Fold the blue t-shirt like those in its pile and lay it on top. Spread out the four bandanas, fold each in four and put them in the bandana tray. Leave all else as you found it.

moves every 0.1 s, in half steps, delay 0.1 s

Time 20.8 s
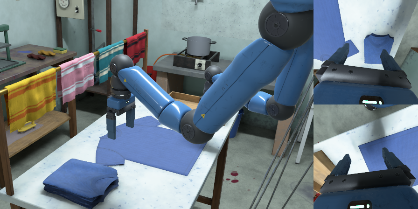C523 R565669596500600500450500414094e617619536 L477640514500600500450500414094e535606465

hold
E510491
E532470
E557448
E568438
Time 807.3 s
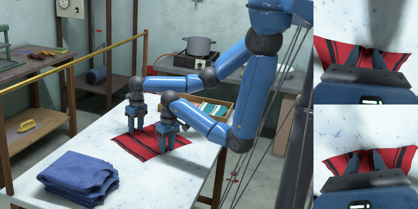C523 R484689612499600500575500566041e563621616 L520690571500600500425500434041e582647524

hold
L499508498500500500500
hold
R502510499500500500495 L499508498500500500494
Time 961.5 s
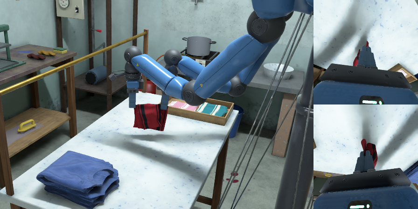C523 R515656604488599498509499400004e594629616 L480654601500600500491500600002e542617555

hold
hold
hold
hold
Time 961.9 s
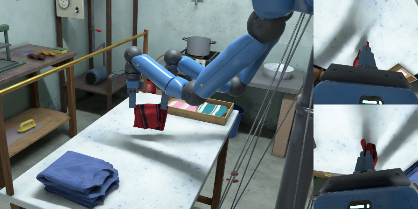C523 R514655604488599498509499400004e594629616 L480654601500600500491500600002e542617555

hold
hold
hold
hold
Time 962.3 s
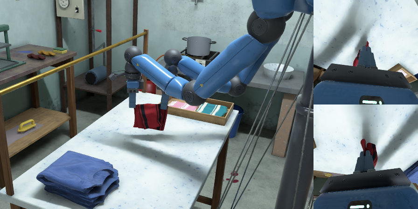C523 R514655604488599498509499400004e594629616 L481654601500600500491500600002e542617555

hold
B500499492
B501496478
B502494464
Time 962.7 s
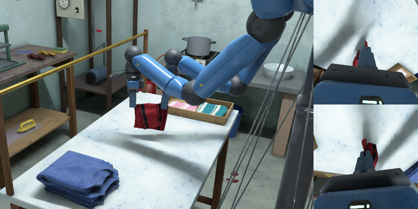C523 R515655607488599499507500400004e595629616 L481654604500600500493500600002e542617556

B502492452
B502490441
B503488434
L501498502 B503488431
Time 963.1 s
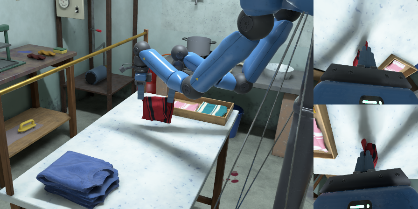C523 R526655632488599501488499401004e607629627 L492654636500600500511500599002e543617578

B502488431
B502489434
B502490442
B502492452
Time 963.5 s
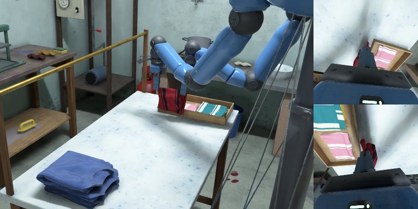C523 R541655653488599503471499404004e618629633 L509654663500600500529500596002e548617595

B502494465
B501497479
hold
hold
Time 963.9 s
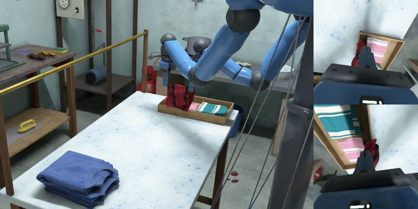C523 R551655663488599504462499408004e626629636 L519654676500600500538500593002e552617607

hold
hold
hold
hold
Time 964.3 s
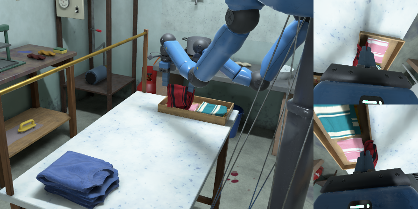C523 R550655663489599504462499407004e626629636 L518654676500600500538500593002e552617606

hold
hold
hold
hold
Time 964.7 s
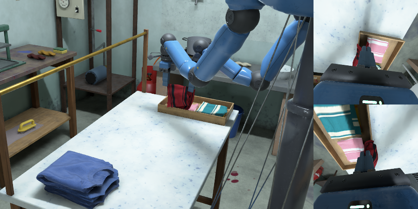C523 R550655663489599504462499407004e626629636 L518654676500600500538500593002e552617606

hold
hold
hold
hold
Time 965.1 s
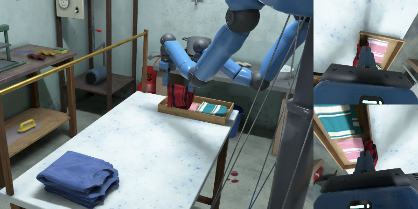C523 R550655663489599504462499407004e626629636 L518654676500600500538500593002e552617606

hold
R503500503 L503500503
R506500508 L506500508
R511500515 L510500516
R516500518501500498500 L513502521
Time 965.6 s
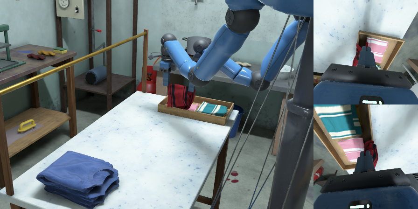C523 R551655664489599504462499407004e627629636 L519654677500600500538500593002e552616607

R516502521 L515504523
R516504524 L514504524
R515506526 L512506526
R514508524500500497500 L512510526499500502500
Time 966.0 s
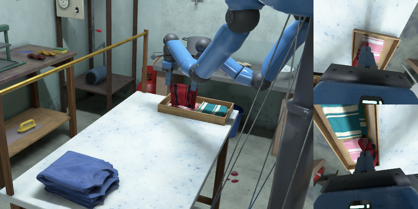C523 R554656669489599505462500407004e628629638 L523656682500600500538500593002e553614610

R512512523495500496500 L511512525
R509516523492500494500 L509516523496502502500
R509520523492500494500 L508520522496502502500
R511520522491500495500 L508522522496500502500
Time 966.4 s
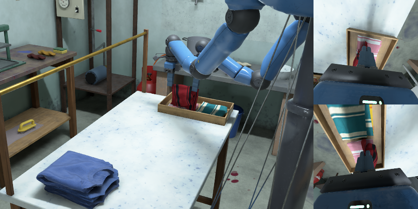C523 R557660675493600500462497407004e628629641 L525660688499600497538503592002e554610616

R509520520493500496500 L508522522497500503500
R509522520496500499500 L509520523497500503500
R510522519497500500500 L509520520
R510522519497500500500 L508520519499500502500
